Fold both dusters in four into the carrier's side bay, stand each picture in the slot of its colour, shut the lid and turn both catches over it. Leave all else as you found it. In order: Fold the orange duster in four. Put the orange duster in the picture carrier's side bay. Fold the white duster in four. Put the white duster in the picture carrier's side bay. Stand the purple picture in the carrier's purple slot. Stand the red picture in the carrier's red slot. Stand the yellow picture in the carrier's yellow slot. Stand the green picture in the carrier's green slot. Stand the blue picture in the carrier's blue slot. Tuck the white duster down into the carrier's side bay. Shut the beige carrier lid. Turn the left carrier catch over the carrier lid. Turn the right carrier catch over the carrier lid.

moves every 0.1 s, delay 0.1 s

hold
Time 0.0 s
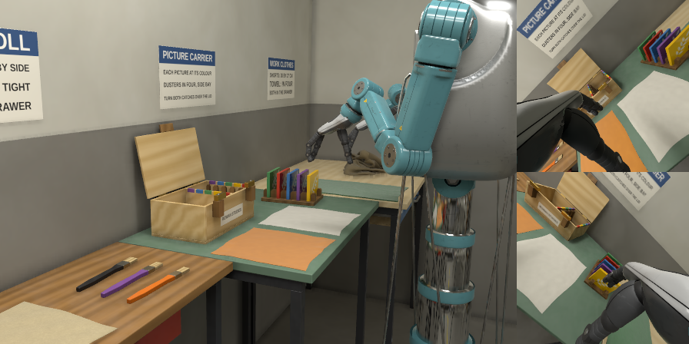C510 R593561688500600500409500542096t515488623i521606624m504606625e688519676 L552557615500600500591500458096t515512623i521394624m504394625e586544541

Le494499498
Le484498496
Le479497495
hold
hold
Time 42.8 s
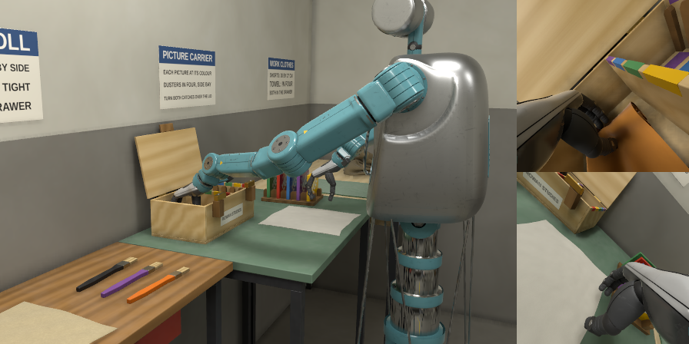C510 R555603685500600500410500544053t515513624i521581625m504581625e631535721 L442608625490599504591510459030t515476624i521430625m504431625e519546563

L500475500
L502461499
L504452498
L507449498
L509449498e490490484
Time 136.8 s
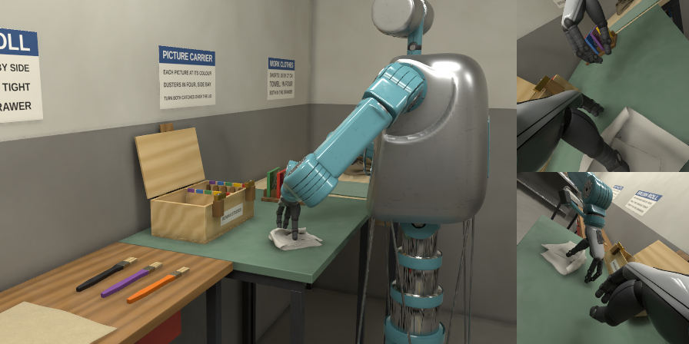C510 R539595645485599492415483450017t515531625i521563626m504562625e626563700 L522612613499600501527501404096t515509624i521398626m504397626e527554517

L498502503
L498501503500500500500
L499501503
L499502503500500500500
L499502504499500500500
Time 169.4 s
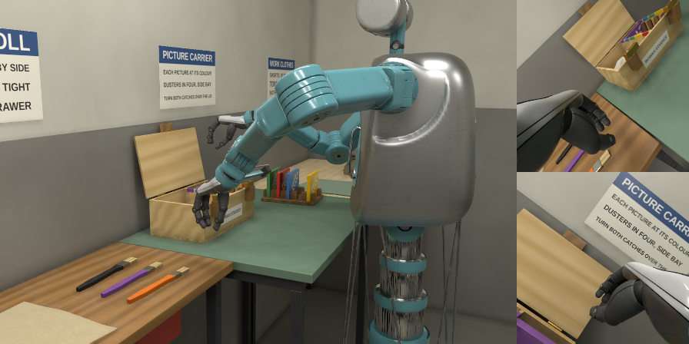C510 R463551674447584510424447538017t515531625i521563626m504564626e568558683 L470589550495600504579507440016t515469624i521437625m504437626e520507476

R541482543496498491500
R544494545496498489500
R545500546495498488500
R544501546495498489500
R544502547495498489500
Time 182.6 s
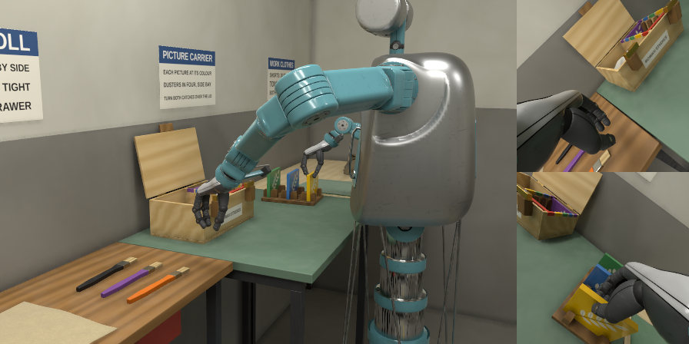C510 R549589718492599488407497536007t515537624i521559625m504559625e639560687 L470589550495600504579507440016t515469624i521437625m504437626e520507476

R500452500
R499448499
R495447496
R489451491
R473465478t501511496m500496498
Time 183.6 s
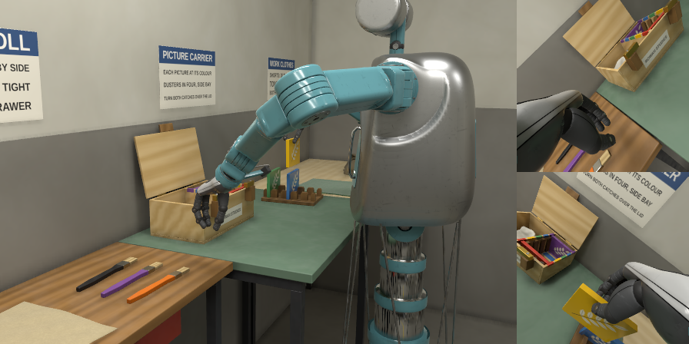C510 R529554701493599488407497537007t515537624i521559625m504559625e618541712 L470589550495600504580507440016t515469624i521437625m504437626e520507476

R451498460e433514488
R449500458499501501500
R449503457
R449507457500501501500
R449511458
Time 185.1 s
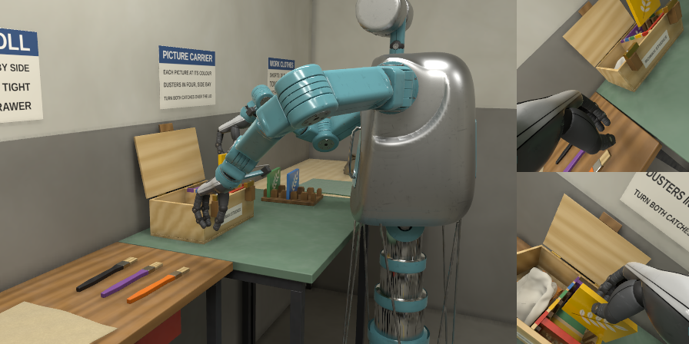C510 R472561655491599488409497542007t515537624i521559625m504559625e556547683 L470589551495600504579507440016t515469624i521437625m504437626e520507476

hold
hold
hold
R501500500
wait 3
R498500491503501500500
R496501484504501500500
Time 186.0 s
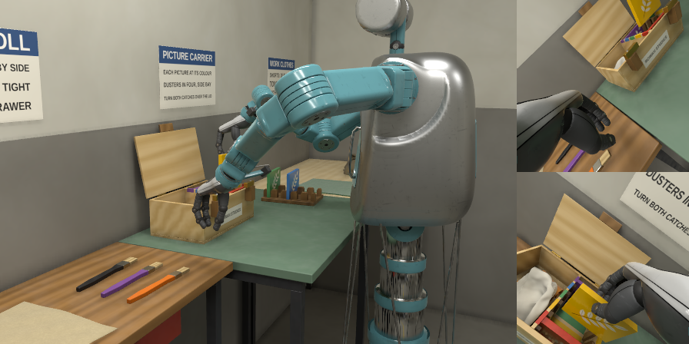C510 R473561655491599488409497542007t515537624i521559625m504559625e556547683 L470589550495600504579507440016t515469624i521437625m504437626e520507476

R497504488501500502500
R500507498497500503500
R502508504
R502507504t502512496i499492497m500495497
R500507499502500499500
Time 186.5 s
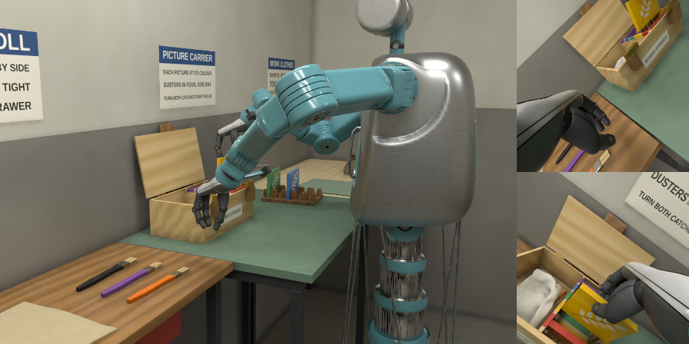C510 R472564652488599489410494543007t515537624i521559625m504559625e557549681 L470589551495600504579507440016t515469624i521437625m504437626e520507476

R498509495504500498500
R498513495504500498500t502513496
R499519498m501496498
R500529500
R500537500499500499500e510511500
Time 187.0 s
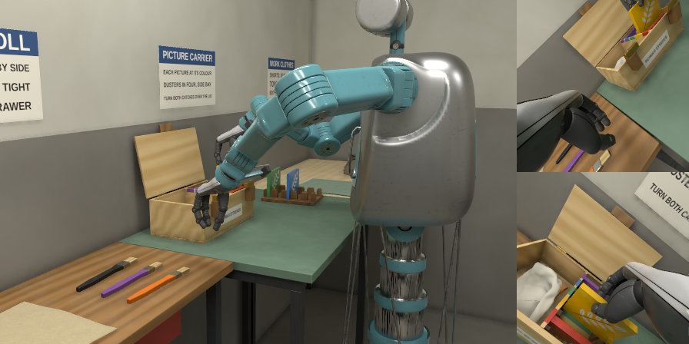C510 R472570651491599493410494543007t516537624i521559625m504559624e557551679 L470589550495600504580507440016t515469624i521437625m504437626e520507476

R499540501498500496500e507508499
R498536501497500493500
R498528501496500492500
R498519501496500493500t501510497i500494498m500496499
R499509501498500496500t500503499i500498500m500499500
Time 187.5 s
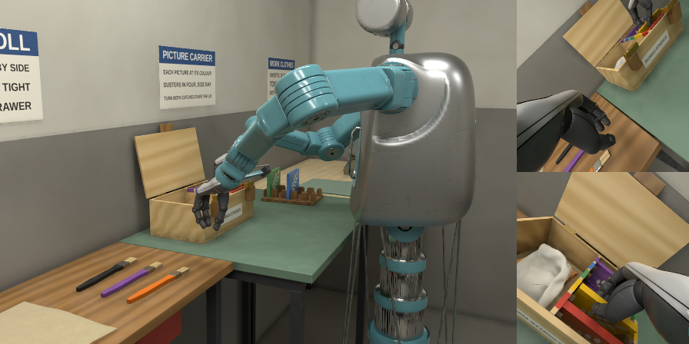C510 R471589651499599489410504543007t516536624i521558625m505559624e559554677 L470589550495600504579507440016t515469624i521437625m504437626e520507476

Rt500499500i500501500m500501500
R500501500i500502500m500502500
Rt500499500i500502500m500502500
Rt500498500i500502500m500503500
R500500500i500502500m500502500
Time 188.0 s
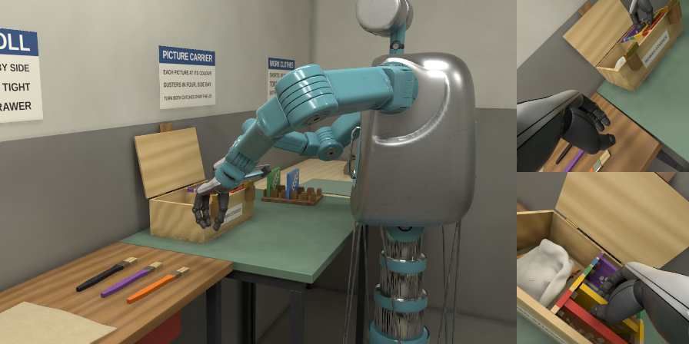C510 R471591651503599487410508542011t516534624i521561625m505561625e558554676 L470589550495600504580507440016t515469624i521437625m504437626e520507476

Ri500501500m500500499
Rt500498500m500500501
Rt500498500m500500501
Ri500501501
R499499500m500501500
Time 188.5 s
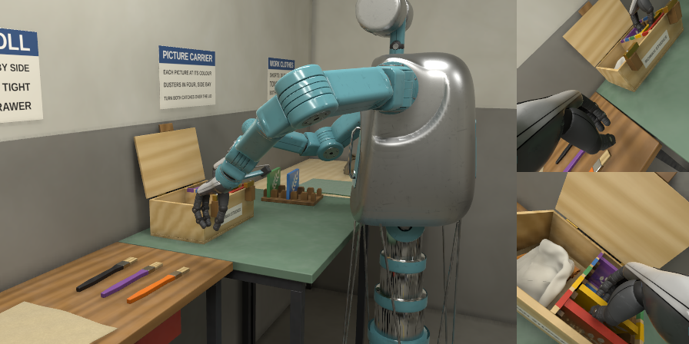C510 R471591651503599487410508542015t515532624i521562625m505563625e558554676 L470589550495600504579507440016t515469624i521437625m504437626e520507476

Rt500499500
R500500500
hold
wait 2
R500493500
R500483501
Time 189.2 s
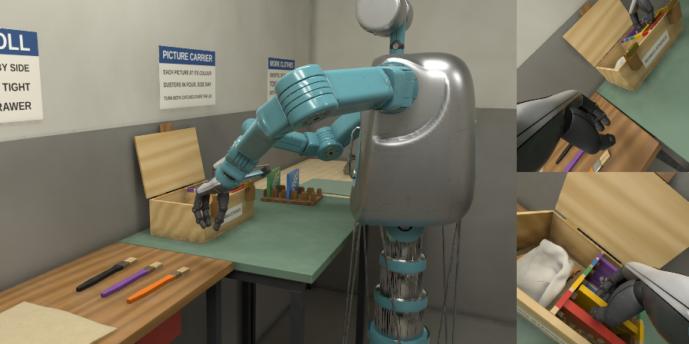C510 R471591651503599487410508542017t515531624i521563626m505564625e558554676 L470589550495600504579507440016t515469624i521437625m504437626e520507476

R502465506
R506451512
R511444521
R515445530m500499500
R521454542e510482532
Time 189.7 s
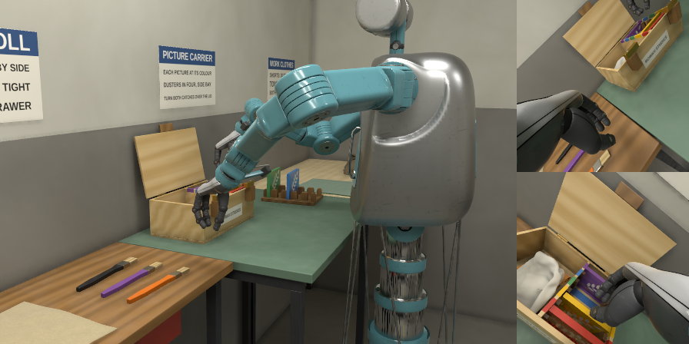C510 R473572656502599487410507543018t515531624i521563626m505564625e556548681 L470589550495600504579507440016t515469624i521437625m504437626e520507476

R525467551500499500500e521486537
R529482557500498502500
R530494560500498502500
R531499561500498502500
R530501561500498503500
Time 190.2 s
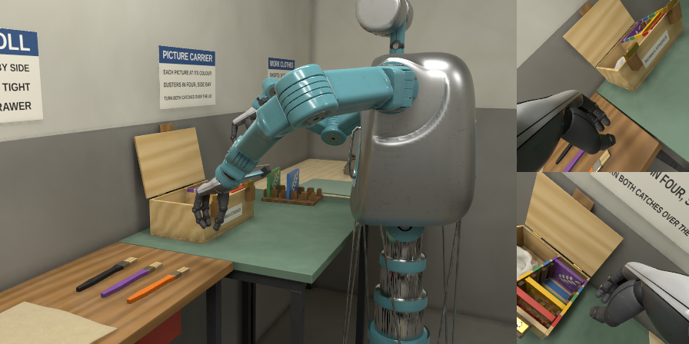C510 R487557682500599488409505541017t515531624i521563626m505563625e569543699 L470589550495600504579507440016t515469624i521437625m504437626e520507476

R531501561501498503500
R531501561501499503500
R530503561500499502500
R530507560500498502500
R528519555501498503500
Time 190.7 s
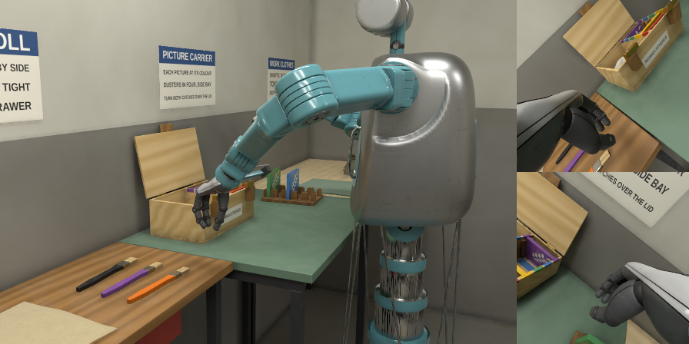C510 R503557715495599488407500538017t515531624i521563626m505563625e594539712 L470589550495600504579507440016t515469624i521437625m504437626e520507476

R524532548501499503500
R517546534
R510552520
R504538508
R501518503
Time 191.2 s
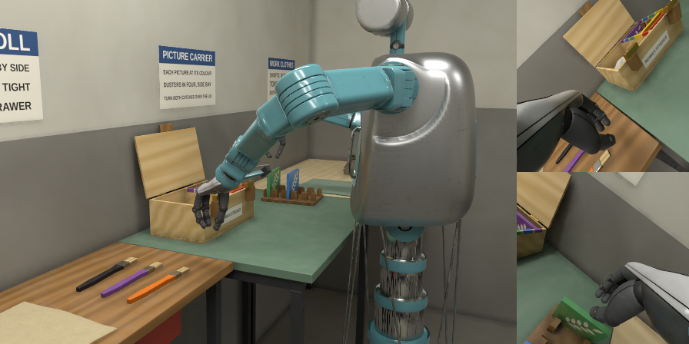C510 R513575736492599488407497536017t515531624i521563626m505563625e608541713 L470589550495600504579507440016t515469624i521437625m504437626e520507476

hold
hold
hold
hold
R501512499500499500500
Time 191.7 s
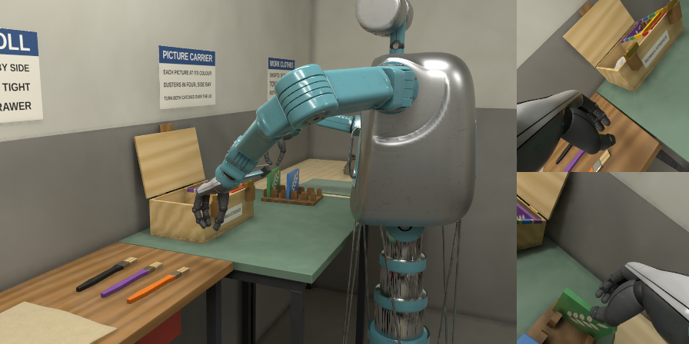C510 R514580737492599489407497536017t515531624i521563626m505563625e608542712 L470589550495600504579507440016t515469624i521437625m504437626e520507476

R501523499
R501523500
R500515500500500501500
R500508500
hold
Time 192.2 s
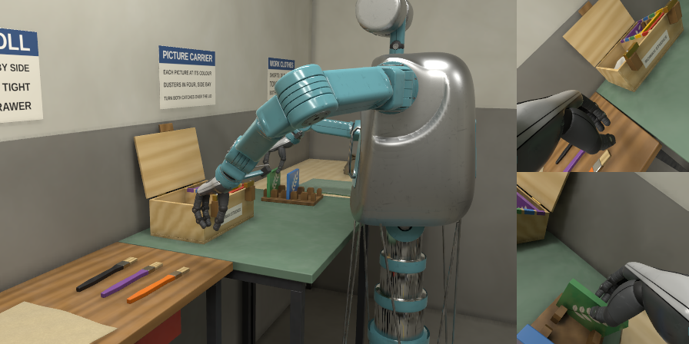C510 R514589737492599488406496535017t515531624i521563626m505563625e608545710 L470589550495600504579507440016t515469624i521437625m504437626e520507476

hold
Rt500502500i500496500m499497500
Rt500505500i500495500m499495500
Rm500496500
Rt500501500i500497499m500499500
Rt500506498i500494498m500498499
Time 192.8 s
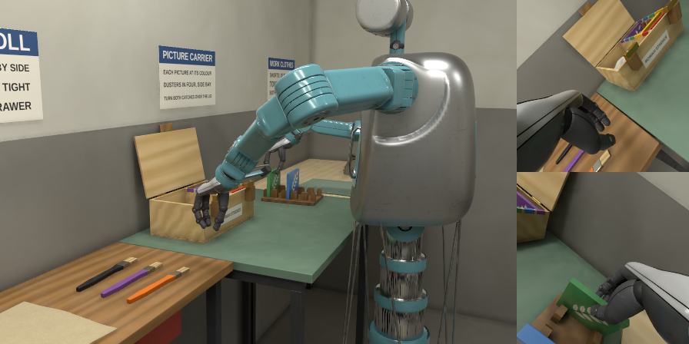C510 R514589737491599488406496535010t515534624i521559626m504559625e608546710 L470589550495600504579507440016t515469624i521437625m504437626e520507476

Rt501510496i499492497m500497498
Rt501512496i499492497
Ri499492497m500496498
Rt501513496i500491497
hold
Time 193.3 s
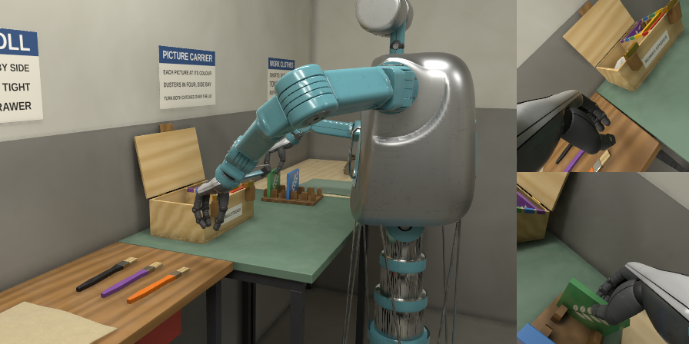C510 R514589737491599488406496535007t515535624i521557625m504558625e608546710 L470589550495600504579507440016t515469624i521437625m504437626e520507476

R500490500t502514496i499490497
R500474500t502513496i499491497
R500457500m501496499
R500447500t501511497i500492497m501497499
R497446495t501509497
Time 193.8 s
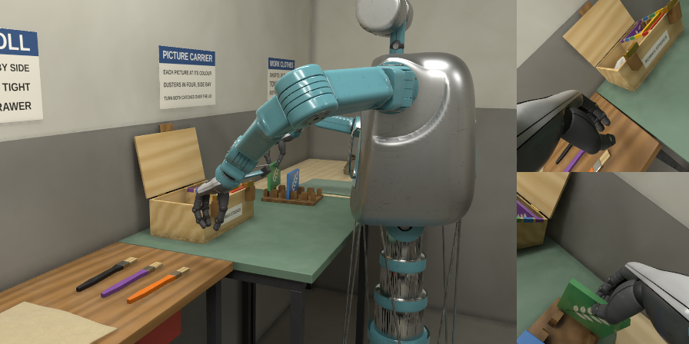C510 R514579737491599489406496535007t515535624i521557626m504558625e609542712 L470589550495600504579507440016t515469624i521437625m504437626e520507476

R492451488i499494498
R484466473t501508498i499495498m500498499
R474485457500501500500t501507498
R466498445500502500500
R464501441
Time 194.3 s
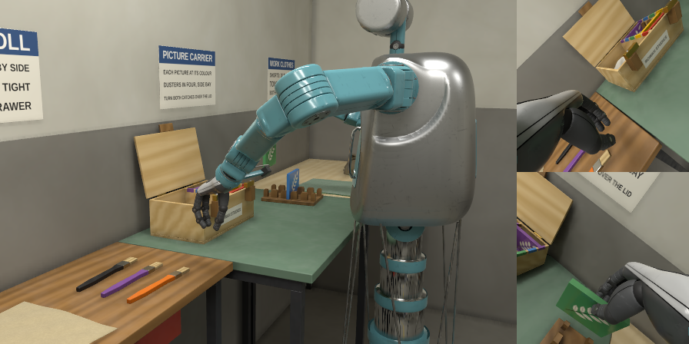C510 R507559726491599489407496536008t515535624i521557625m504558625e602537714 L470589550495600504579507440016t515469624i521437625m504437626e520507476

R464501441499501500500
R464502442499502500500
R464502442
R464502441500501500500
R464502441500501501500
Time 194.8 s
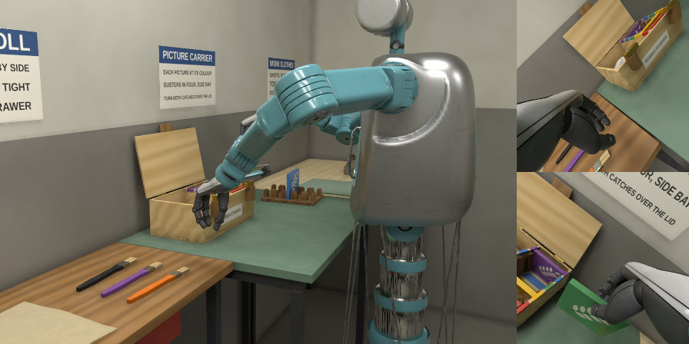C510 R488560695492599488408497539008t515535624i521557625m504558625e579545704 L470589551495600504580507440016t515469624i521437625m504437626e520507476

R465501442500501501500
R466501443500502500500
R466502445
R473502456
R486501476
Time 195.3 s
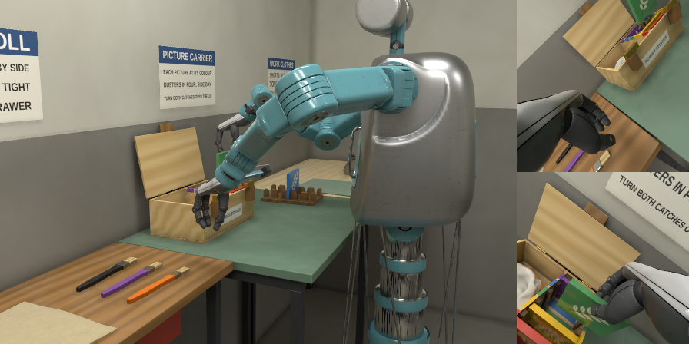C510 R469561665492599489409497541008t515535624i521557625m504558625e557546686 L470589550495600504580507440016t515469624i521437625m504437626e520507476

R496500492500500501500
hold
Rt502508497
hold
hold
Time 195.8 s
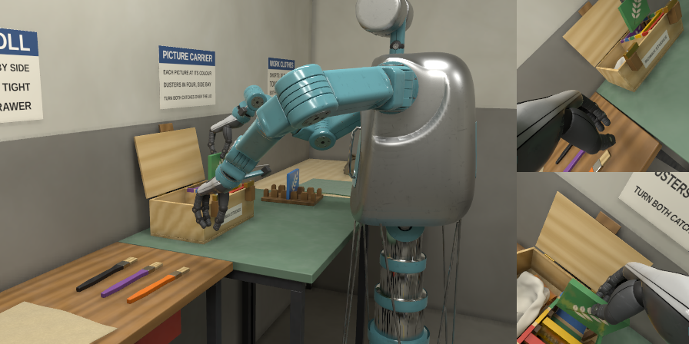C510 R466561658491599489409496541008t515535624i521557625m504558625e553545681 L470589551495600504579507440016t515469624i521437625m504437626e520507476

R501504502497502500500t501511497i500493498m500497499
R501508503494503501500t501512496i500492497m500496498
R502509504t501513496i499491497
R502508504499501500500i499491497
R500507500502501499500t501512496
